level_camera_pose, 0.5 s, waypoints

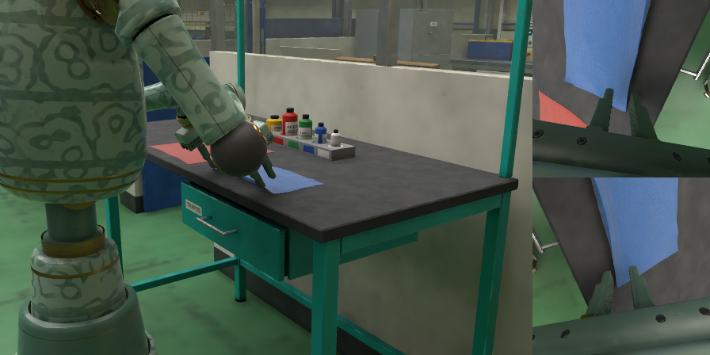R -2 346 1264, 41 86 29, 71 -50 50, 23. L -126 346 1439, 41 87 29, -71 50 -50, 23. Base. Camera 1242, 0 26 96, 100 0 0
R500587566541586529571450550023 L469586610541587529429550450023 B500500500

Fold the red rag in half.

R515571572520597513580476554041 L484571616520597513420524445041
